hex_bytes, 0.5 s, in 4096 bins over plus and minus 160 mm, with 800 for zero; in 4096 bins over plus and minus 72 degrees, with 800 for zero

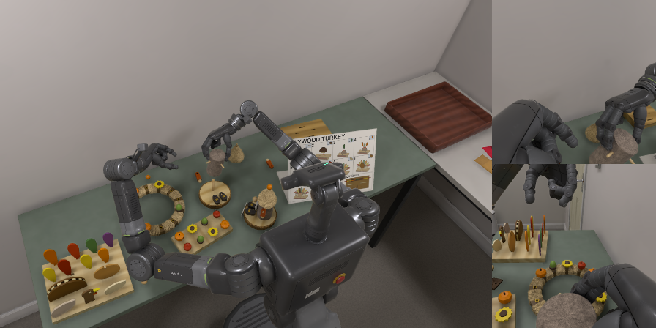R -30 1138 1021, -7 82 -57, -99 -13 -7, 54, tips 16 10 124, 24 79 125, 7 79 125, -10 43 56, -22 42 51. L -175 1044 913, 80 57 17, 21 0 -98, 27, tips 15 -18 124, 15 -76 126, 6 -44 74, -10 -40 66, -22 -39 60. Base. Camera 1374, 6 75 66, 100 -7 0

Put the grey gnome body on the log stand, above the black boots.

6E285591782987D88796D7EB7FF8018008008008008008008008008008008008008047FF803800800800B8B800800800800800800800800800800800800800800800800800800
